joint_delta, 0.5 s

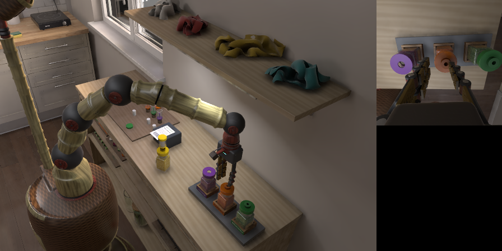R joints 46 23 19 66 0 71 -46, 506 -483 183, 0 0 -100, 0 -100 0, 42. Torso joints 130. Base. Camera -174 -1080 1112, 50 63 -60, 79 -61 2

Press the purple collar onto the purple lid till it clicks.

R415387543622500448544499 B500500500
